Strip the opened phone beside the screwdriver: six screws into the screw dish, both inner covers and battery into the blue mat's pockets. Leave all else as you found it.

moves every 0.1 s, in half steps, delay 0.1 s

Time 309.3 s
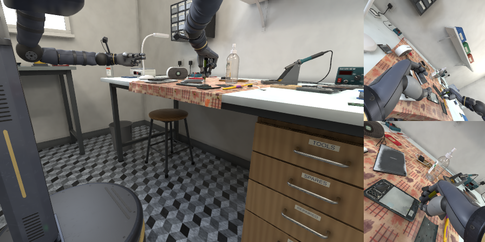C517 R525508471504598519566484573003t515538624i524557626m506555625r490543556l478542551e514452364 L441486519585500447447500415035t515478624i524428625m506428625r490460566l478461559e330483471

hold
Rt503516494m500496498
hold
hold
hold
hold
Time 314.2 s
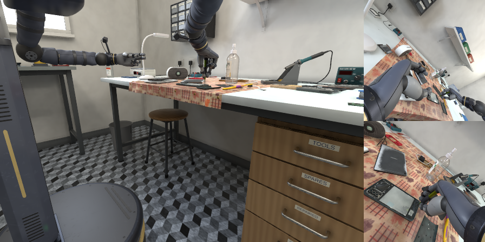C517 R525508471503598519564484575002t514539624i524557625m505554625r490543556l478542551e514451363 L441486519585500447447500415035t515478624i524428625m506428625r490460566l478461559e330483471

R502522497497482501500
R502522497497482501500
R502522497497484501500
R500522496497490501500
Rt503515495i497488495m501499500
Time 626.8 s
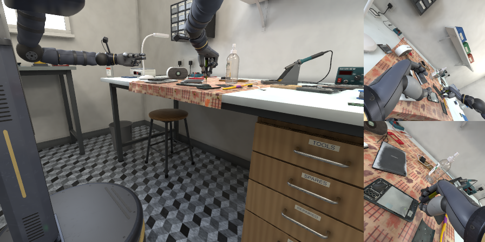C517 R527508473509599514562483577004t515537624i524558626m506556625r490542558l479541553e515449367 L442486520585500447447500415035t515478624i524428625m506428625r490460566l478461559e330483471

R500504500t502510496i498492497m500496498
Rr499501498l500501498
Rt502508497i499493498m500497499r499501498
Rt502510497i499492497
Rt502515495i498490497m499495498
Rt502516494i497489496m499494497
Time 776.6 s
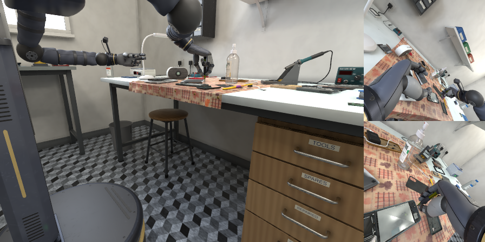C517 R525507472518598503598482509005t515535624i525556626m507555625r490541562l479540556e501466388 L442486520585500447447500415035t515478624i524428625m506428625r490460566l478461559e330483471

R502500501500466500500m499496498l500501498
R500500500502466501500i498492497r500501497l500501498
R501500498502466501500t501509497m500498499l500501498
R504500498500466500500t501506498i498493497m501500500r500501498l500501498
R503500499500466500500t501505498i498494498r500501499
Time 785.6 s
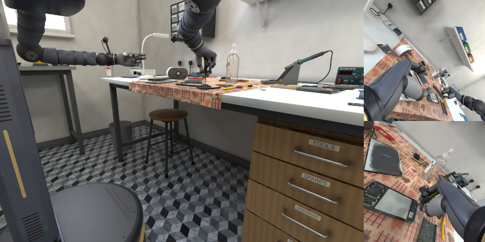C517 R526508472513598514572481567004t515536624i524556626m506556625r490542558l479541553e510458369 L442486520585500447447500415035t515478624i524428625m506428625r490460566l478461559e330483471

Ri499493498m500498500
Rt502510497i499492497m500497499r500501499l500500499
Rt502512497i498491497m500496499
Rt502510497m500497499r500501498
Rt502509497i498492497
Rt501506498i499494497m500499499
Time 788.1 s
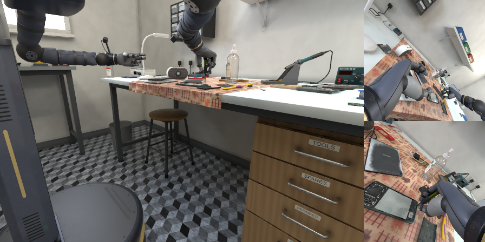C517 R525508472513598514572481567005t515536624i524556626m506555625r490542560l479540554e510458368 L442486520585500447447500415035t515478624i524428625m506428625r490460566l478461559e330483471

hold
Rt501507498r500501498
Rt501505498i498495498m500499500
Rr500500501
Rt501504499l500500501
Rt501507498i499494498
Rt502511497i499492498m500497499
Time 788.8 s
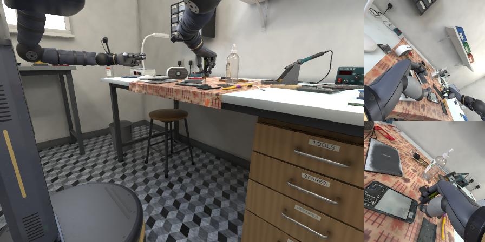C517 R525508472513598514572481567005t515536624i524556626m506555625r490542558l478541553e510458368 L442486520585500447447500415035t515478624i524428625m506428625r490460566l478461559e330483471

Rr500501498l501500499
Rt502510497i498493497l500500498
Rt502507498i498494497m500499499
Rt501504499i498495498
R500500500r500499501l501500501
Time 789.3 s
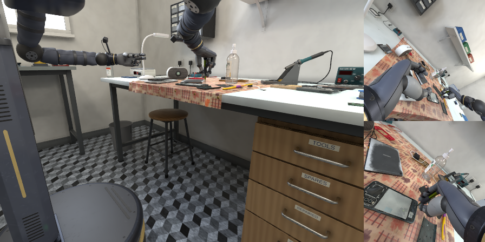C517 R525508472513598514572481567004t515536624i524555626m506555625r490543557l478541552e510458368 L442486520585500447447500415035t515478624i524428625m506428625r490460566l478461559e330483471

R498498499t502507498
R499498502i498494498
Rt501506499m500499500
Ri499494498
Rr500500501l500500501
R500502500t501504498i499495498
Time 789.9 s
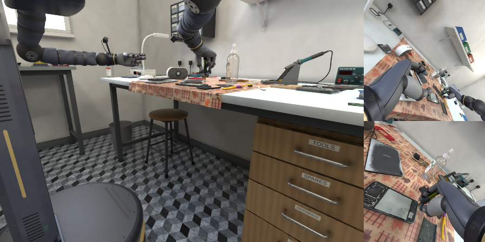C517 R525508473513598514572481567005t515536625i524556626m506556626r490542558l479541552e510458369 L442486520585500447447500415035t515478624i524428625m506428625r490460566l478461559e330483471

R500506500r500500502l500499501
Rt501503499i499496499l501499501
Rt501505499l501499501
Rt502509498i498493498m500497499
Rt502511497i498492497m500496498r500500498l500501499
Rt502508497i498493497m500497498l500501498
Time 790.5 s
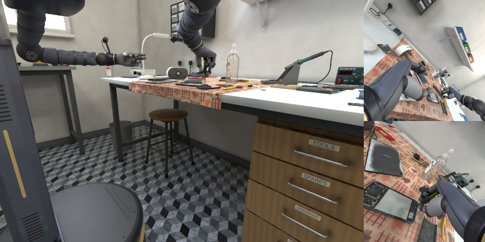C517 R525508473513598514572481567004t515536624i524556626m506555626r490542560l479540554e510458369 L442486520585500447447500415035t515478624i524428625m506428625r490460566l478461559e330483471

Rt502506498i498494498m500498499r500501497
Rt502504499i498496499m500499500r500500499
Rt502507498i498494498m500498499
Rt502509498
Rt502508498r500501499
Rt502507498
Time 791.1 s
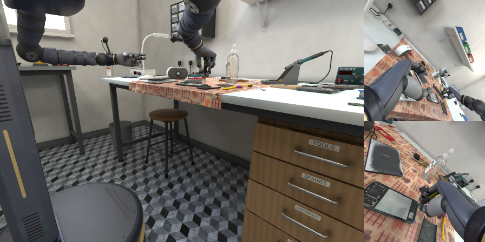C517 R525508473513598514572481567004t515536624i524556626m507555625r490542558l478541552e510458369 L442486520585500447447500415035t515478624i524428625m506428625r490460566l478461559e330483471

Rt501506498i499494498
Rm500499500
Rt501505499i499495498r500499501
R498500499t502506499i499494498l500500501
R499498497m500498499
Rt502505498i498495498
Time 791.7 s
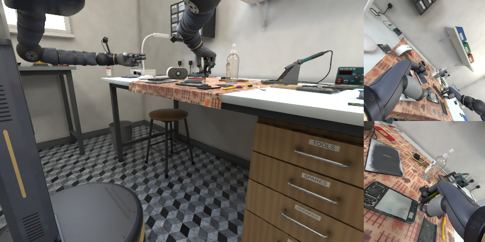C517 R525508473513598514572481567005t515536624i525556626m507556626r490542558l478541552e510458369 L442486520585500447447500415035t515478624i524428625m506428625r490460566l478461559e330483471

Rt501503498m500499499r500500501
Rt501503499i498496498r500500502l501500501
Rt501505499r500499502l501499502
R500502500t501509498i499494498m499498499l501500501
R500504500t502512496i499492497m499496498r499500499l500500499
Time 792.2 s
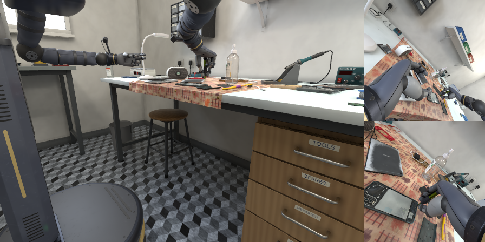C517 R525508472513598514572481567005t515535624i524556626m507556625r490542560l479540554e510458368 L442486520585500447447500415035t515478624i524428625m506428625r490460566l478461559e330483471

R498504499t501511497r499501497
Rl500500498
Rt502512496i497492497m500496498r500501498l500501498
Rm500495498r500501498
Rt502511496m500496498
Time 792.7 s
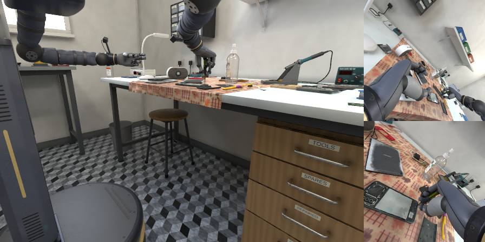C517 R525508472513598514572481567003t515537624i525555626m506555625r490542557l478541552e510458368 L442486520585500447447500415035t515478624i524428625m506428625r490460566l478461559e330483471

Rt502510497m500496499
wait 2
Rt502509497i499492498
Ri499493498m500497499l500500499
Rt502507498m500498499
Rt501506498i498495498m500499499
Rt501504498r500500501l501500501
Rt501504499r500499502l501499502
R501500498t501506498
R501498498t502511497i498492497m500497499
Rt502514496i498491497m500495498r500501499l500501500
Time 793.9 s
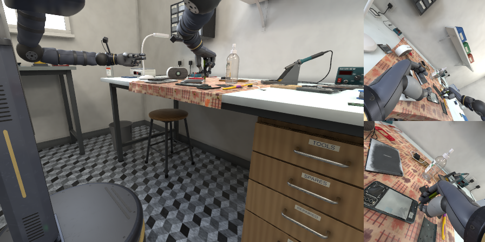C517 R525508472513598514572481567005t515536624i524556626m506555625r490542558l478541552e510458368 L442486520585500447447500415035t515478624i524428625m506428625r490460566l478461559e330483471

R500498500t502510497i498493497m500497499l500501499
Rt501508498r500501498
Rt501506498i498494498m500498499
R500502500i499494498m500499499
R500506500t501506498r500500501
Rm500499500l501500501
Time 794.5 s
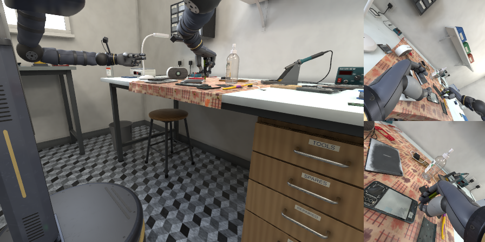C517 R525508472513598514572481567004t515536624i524556626m506555625r490543556l478541551e510458368 L442486520585500447447500415035t515478624i524428625m506428625r490460566l478461559e330483471

Rt501507498m500498500
Rt501510497i498492497m500497499
Rt501511496m500496498r500500499l500500499
Rt501510497
Rm500497499
Rr500500499
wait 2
Rt502508498i498493498
Rm500498499
hold
Rt501506498i498494498m500499499
Rt501504499i498496499r500500501l500500501
R498500499t501503499m500499500r500499502l501500502
R498498499t501504499i499495498r500499503l501499502
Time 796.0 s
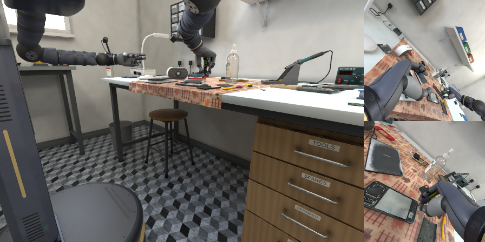C517 R525508472513598514572481567004t515536624i524555626m506555625r490543556l478541551e510458368 L442486520585500447447500415035t515478624i524428625m506428625r490460566l478461559e330483471

Ri499495498l501499502
Rt501503499i499496498
Rr500500501l500500502
R497500501t501504499r500499502
R497502501t501505499
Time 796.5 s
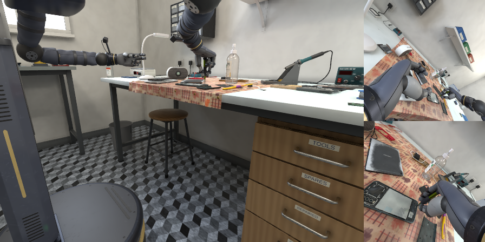C517 R525508472513598514572481567005t515535624i524556626m506555626r490542560l479540554e510458368 L442486520585500447447500415035t515478624i524428625m506428625r490460566l478461559e330483471

R498504499t501507498i499495498m500498499r499500500
R500504500r500501498l500500499
Ri499494498r500501498l500500498
Rt501508498m500497499r500501498
Rt501510497i498493498m500497498r500501498l501501498
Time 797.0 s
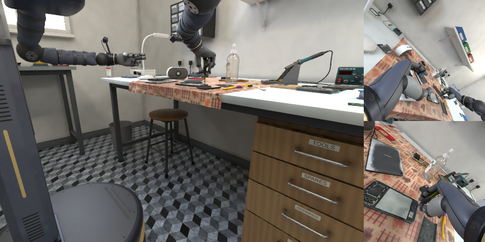C517 R525508472513598514572481567004t515536624i524555626m506555625r490542559l478540554e510458368 L442486520585500447447500415035t515478624i524428625m506428625r490460566l478461559e330483471

Rr500501498
Rt501508498r500501498l500501498
Ri499494498m500497499
Rt502507498
Ri499495498m500498499
Rt501505498m500499499
Rt501504499m500499500r500499501l501499501
Rt501505499r500499502l501499502
Rt502509497i498494498m500497499r500499501
Rt502510497l500501500
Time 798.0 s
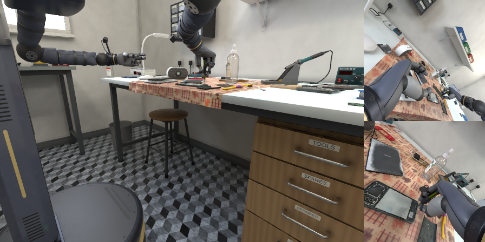C517 R525508472513598514572481567004t515536624i524555626m506555625r490542557l479541552e510458368 L442486520585500447447500415035t515478624i524428625m506428625r490460566l478461559e330483471

R500500500t501508498r499501498l500501499
R500498500
R500494500t501506498m500498499l500500499
R500492500t501504499i499495499m500499500r500500501
Ri499496499r500499502l501499501
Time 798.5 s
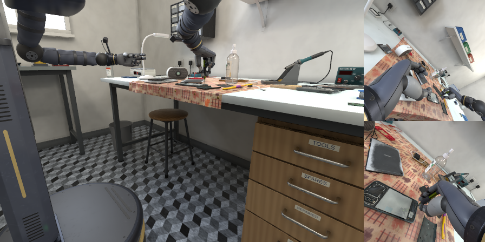C517 R525507472513598514572482567004t515536624i524555626m506555625r489543557l478542552e510458368 L442486520585500447447500415035t515478624i524428625m506428625r490460566l478461559e330483471

Rt501504499l501499502
Rt501504499r500499502l501499503
Rt501503499r500499502
Rt501502499i499497499r500499502l500499502
R499500497501500503500m501500499r500499502l500500502
R500500496501500506500r500500502l500500502
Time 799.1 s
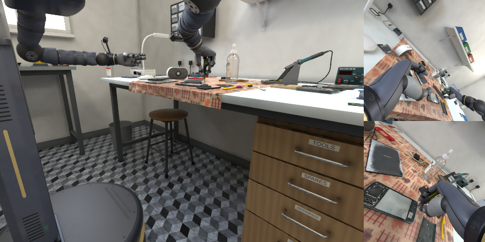C517 R525507472513598514572481567005t515535624i524555626m506555626r490541560l479540555e510458368 L442486520585500447447500415035t515478624i524428625m506428625r490460566l478461559e330483471

Rt501505499m500499499
Rt501507498i499496498m500498499l501500500
Rt501509498i499495498m500496499r500501498l501500498
Rl501501498
Rt501509497r500500497l500501498
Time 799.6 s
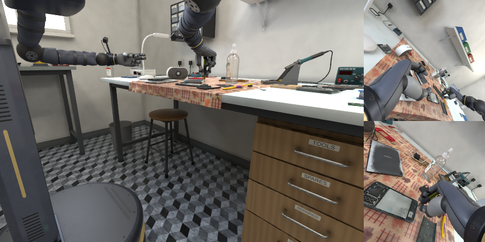C517 R525507472510598514572483567005t515536624i524555626m507556625r490542561l479540555e510458367 L442486520585500447447500415035t515478624i524428625m506428625r490460566l478461559e330483471

Rt501507498m499497499r500501497l500501498
Rt501505499i499496499m499498499l500500498
Rt501504499r500500499
R500500500r500499501l500500501
hold
Rt500504499r500500502l501499502
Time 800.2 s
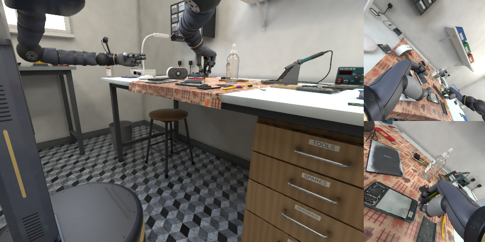C517 R525507472510598514572483567005t515535624i525555626m506555625r490542559l478541553e510458367 L442486520585500447447500415035t515478624i524428625m506428625r490460566l478461559e330483471

Rt500503499i499497499m501499500
Rr500500502
Rl500500501
Rt500503499m500499499
Rr500499501l500500502
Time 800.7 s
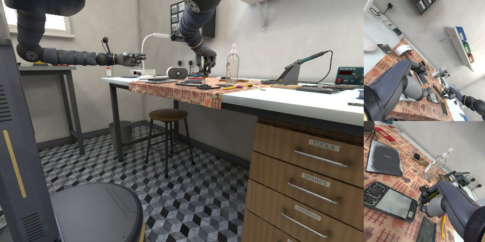C517 R525507472510598514572483567005t515535624i524555626m507556626r490541561l479540555e510458367 L442486520585500447447500415035t515478624i524428625m506428625r490460566l478461559e330483471

R500500500500498500500r500499501
R501500503500490500500t501505499m500498499e508488495
R502500504501482498500t501506498r500500499l500500499
R502502501501486498500t501507498r500501498
R500504500500494500500l500500498
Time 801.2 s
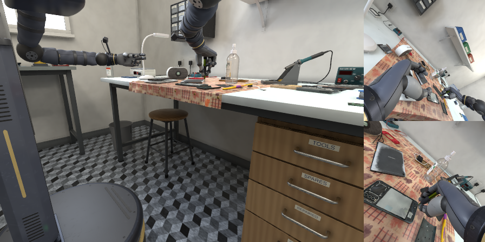C517 R525507472510598515566482573005t515535624i524555626m507556625r490541562l478540556e511456366 L442486520585500447447500415035t515478624i524428625m506428625r490460566l478461559e330483471

R500500500500498500500i499496498
R500500500r500501499l501501498
hold
Rt501508498i498495499m499497499r500501498
Rt502509497i498494498m499496498r500501498l500501498
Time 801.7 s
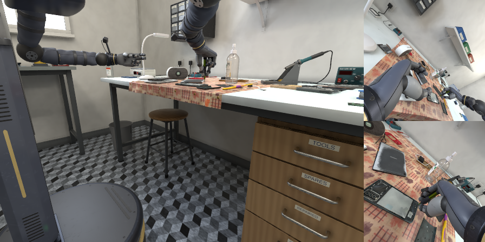C517 R525507472509598515565482574005t515536624i525555626m507556625r490542560l479541554e512456366 L442486520585500447447500415035t515478624i524428625m506428625r490460566l478461559e330483471

Rr499501497
hold
Rt501508498m500497499l500500499
Rt501509498
Rt501510497r500500499
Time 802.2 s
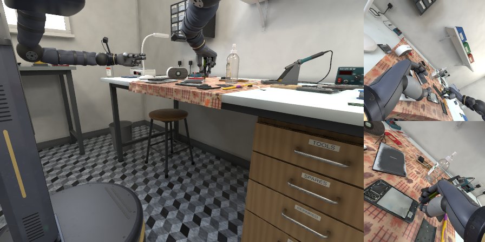C517 R525507472509598516565482574004t515536624i524555626m506555625r490543557l478542552e511456366 L442486520585500447447500415035t515478624i524428625m506428625r490460566l478461559e330483471

hold
Rt501507498
Rt500506498i499495498m500498499
Rt500505498r500500501l500500501
hold
Rt501506498r500499502l501499501
R500502500t501509498m500497499
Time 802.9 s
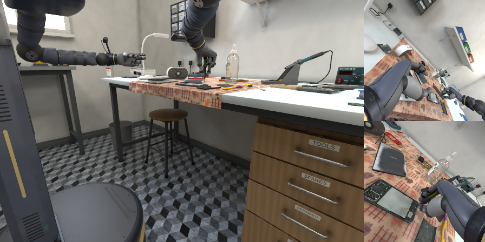C517 R525507472509598516565482574004t515536624i524555626m506555625r490543557l478542552e511456366 L442486520585500447447500415035t515478624i524428625m506428625r490460566l478461559e330483471

R500504500t501511497i498494498m500496498r500500499l501500500
Rt501512497l500501499
Rt501512496i498493498r500501498
R500504500m500496498
Rt501511496
Rt501509497m500497499
Rt501508498i498494498
Rt501507498i498495498m500498499
